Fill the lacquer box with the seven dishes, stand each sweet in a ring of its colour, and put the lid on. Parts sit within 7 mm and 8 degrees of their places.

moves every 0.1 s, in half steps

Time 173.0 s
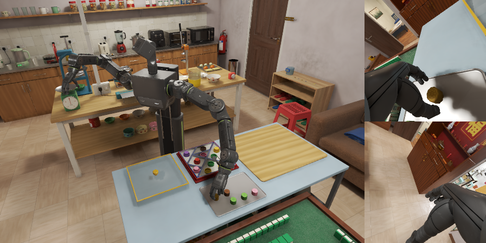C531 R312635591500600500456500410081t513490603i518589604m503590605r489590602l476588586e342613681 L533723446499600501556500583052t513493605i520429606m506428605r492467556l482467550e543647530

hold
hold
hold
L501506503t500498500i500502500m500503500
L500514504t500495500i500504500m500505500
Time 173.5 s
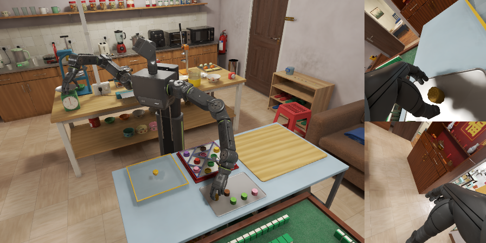C531 R312635591500600500456500410081t513490603i518589604m503590605r489590602l476588586e342613681 L533724446500600500556500583051t513493605i520429606m506428605r492467556l482467550e543647530

L500522504i500504500
L500524504t500496500i500504500m500505500
L499518502t500496500i500505500m500505500
Lt500496500i500505500m500505500
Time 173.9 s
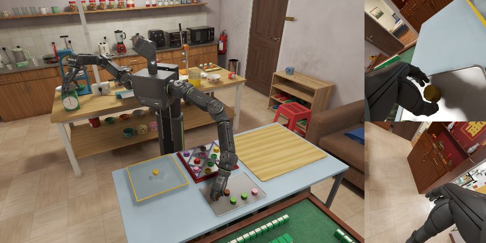C531 R312635591500600500456500410081t513490603i518589604m503590605r489590602l476588586e342613681 L533727446500600500556500583040t513488605i520435606m506435605r492467556l482467550e542649529

Lt500496500i500506500m500505500
Lt500496500i500506500m500505500
Lt500496500i500506500m500505500
Lt500495500i500506500m500505500
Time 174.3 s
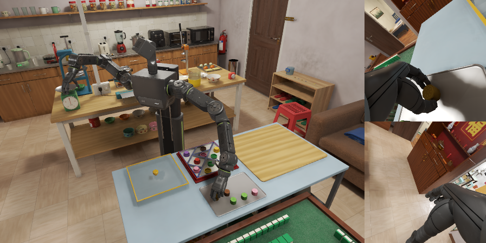C531 R312635591500600500456500410081t513490603i518589604m503590605r489590602l476588586e342613681 L533728446500600500556500583029t513483605i520442606m506441605r492467556l482467550e541650529

Lt500495500i500506500m500505500
Lt500500499i500501500m500505500
L501500503t500495499i500503499m500501499r500500499
Lt500492499i500504499m499501499r500500498l500500498
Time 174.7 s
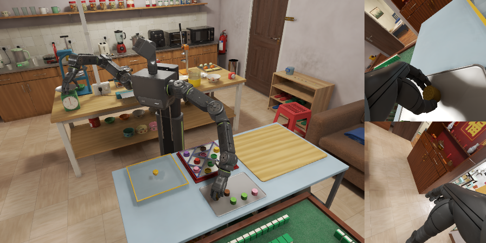C531 R312635591500600500456500410081t513490603i518589604m503590605r489590602l476588586e342613681 L533728446500600500556500583026t513483605i520445606m506444605r492467555l482467550e541650529

L501496503t500491499r500500497
L502488501t501492499m500502499
L502474501m500503499r500500498l500500498
L502454501i499505499r500500498
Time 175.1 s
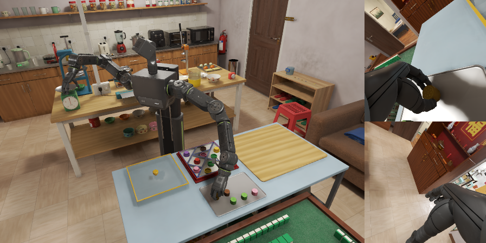C531 R312635591500600500456500410081t513490603i518589604m503590605r489590602l476588586e342613681 L533726446500600500556500583025t513482605i521444606m505443605r492467552l482467547e542649530

L500442504
L498442511r500499498l500499498
L496456528
L495474553
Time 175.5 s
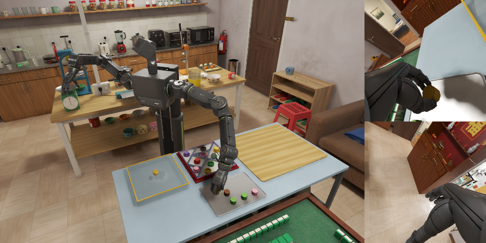C531 R312635591500600500456500410081t513490603i518589604m503590605r489590602l476588586e342613681 L533718448500600500556500583025t513482605i520444606m505444605r492466550l482466545e546645533

L491488582
L488494604
L486496619
L485496628
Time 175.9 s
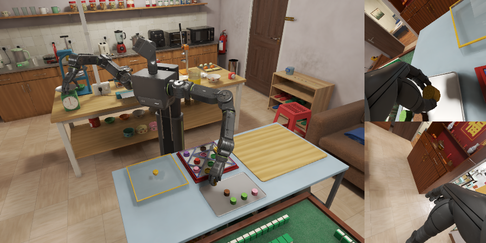C531 R312635591500600500456500410081t513490603i518589604m503590605r489590602l476588586e342613681 L531717463501600499556500583025t513482605i520444606m505444605r492466550l482466545e555640545

Re500500500 L484498630e551480603
L484498630
L484500625
L485504616
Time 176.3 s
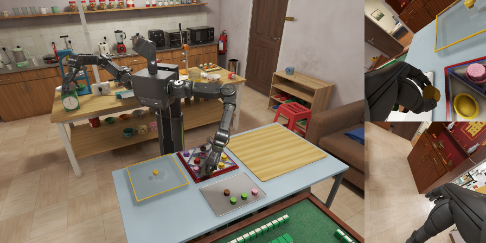C531 R312635591500600500456500410081t513490603i518589604m503590605r489590602l476588586e342613681 L529717483500600499556501583025t513482605i520444606m505444605r492466550l482466545e563637561

L488510594
L491516566
L495520537
L498518518
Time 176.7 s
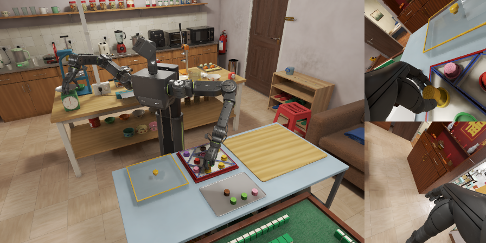C531 R312635591500600500456500410081t513490603i518589604m503590605r489590602l476588586e342613681 L527719493500600499556500583025t513482605i520444606m505444605r492466550l482466545e565634568

L500512507
L501506503502500501500
hold
hold
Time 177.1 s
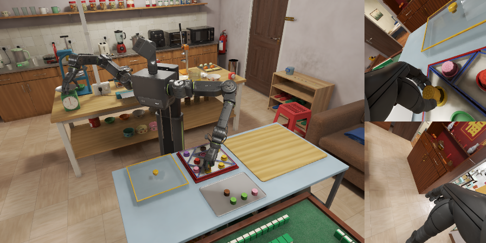C531 R312635591500600500456500410081t513490603i518589604m503590605r489590602l476588586e342613681 L527720494500600500556500583025t513482605i520444606m505444605r492466550l482466545e565634568

hold
hold
L497502501
L496506500
L497512501
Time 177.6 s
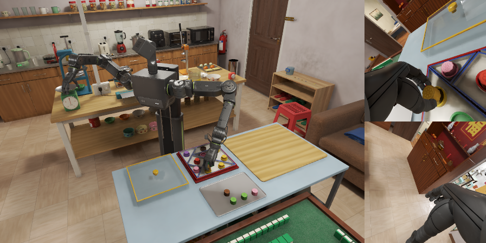C531 R312635591500600500456500410081t513490603i518589604m503590605r489590602l476588586e342613681 L527721494500600500556500583025t513482605i520444606m505444605r492466550l482466545e564634568

L497518501
L499522502
L499522502
hold
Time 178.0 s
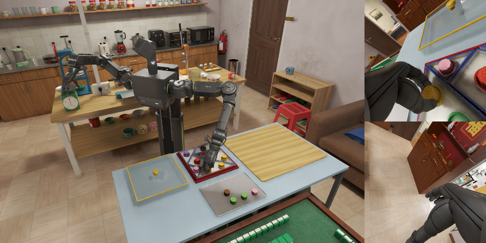C531 R312635591500600500456500410081t513490603i518589604m503590605r489590602l476588586e342613681 L527724494500600500556500583025t513482605i520444606m505444605r492466550l482466545e564635566

L502508501
hold
hold
hold
L500498500t502495499i499504499m500502500
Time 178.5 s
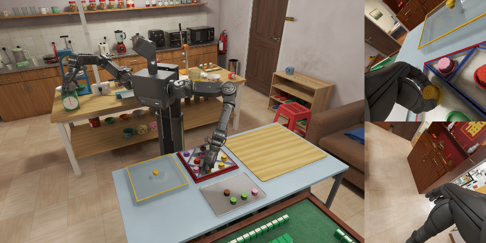C531 R312635591500600500456500410081t513490603i518589604m503590605r489590602l476588586e342613681 L527725494500600500556500583025t513482605i520444606m505444605r492466550l482466545e564635565

Lt501498500i500501500m500501500
L500496500t500501500i500499500m500499500
Lt499501500i500499500m500498500
L499492502t499502500i500498500m500498500
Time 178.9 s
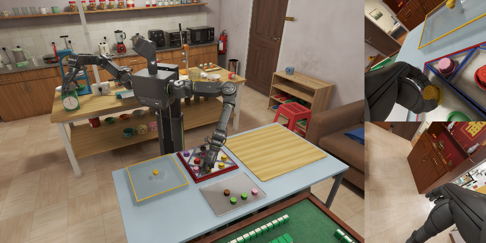C531 R312635591500600500456500410081t513490603i518589604m503590605r489590602l476588586e342613681 L527725493500600500556500583028t513483605i520443606m505443605r492466550l482466545e564635565

L500486500t500502500i500497500m500497500
L503476495t500505500i500493500m500494500r500500501l500500501
L510466485t500509500i500488499m500489500r500500502
L523470460500498500500t500509500i500488499m500489500r500500504l500500501
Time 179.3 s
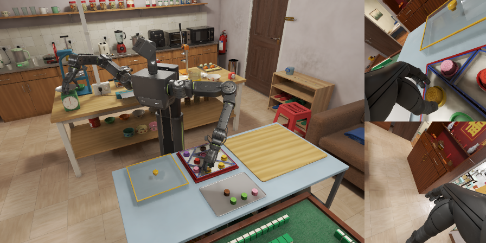C531 R312635591500600500456500410081t513490603i518589604m503590605r489590602l476588586e342613681 L527722493500600500556500583039t513488605i520436606m505436605r492466551l482466546e564635566

L537480431500496500500t500505500l500500501
L552490400500494500500r500501502l500500501
L563498379500492500500i500499500r500500502l500500501
L569502369498492499500l501501503
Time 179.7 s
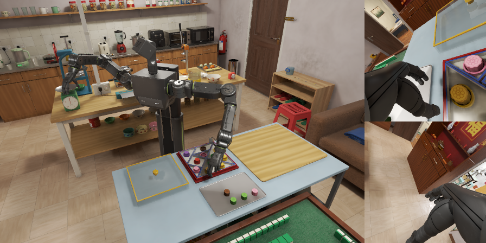C531 R312635591500600500456500410081t513490603i518589604m503590605r489590602l476588586e342613681 L534719480499600501554500584052t512493605i520428605m505429605r492466554l482466547e562638560

L571506365498490499500
L566512374
L559518386498492499500
L542518415
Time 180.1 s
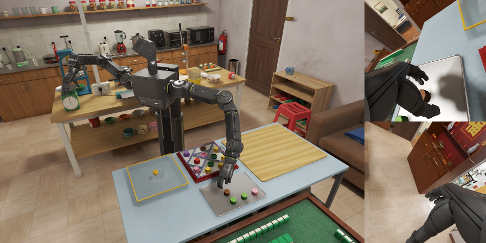C531 R312635591500600500456500410081t513490603i518589604m503590605r489590602l476588586e342613681 L545721460499600501550499586052t512493605i520428605m505429605r492466555l482467550e554642543

L527514446497496498500
L514508474
hold
hold
